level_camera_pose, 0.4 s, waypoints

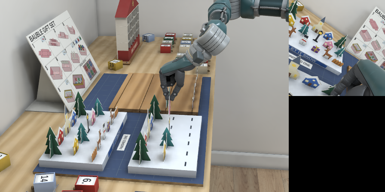R 64 524 1226, -11 99 2, -94 -11 32, 0, tips 15 39 124, 17 51 125, 6 45 63, -10 42 56, -22 42 51. Base. Camera 654, -1 39 92, 100 2 0
R516631556489599502406489532000t500500500i500500500m500500500r500500500l500500500 B500500500

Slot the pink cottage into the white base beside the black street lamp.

R517638552489599502406489532000t502510497i502492496m500499501r500500501
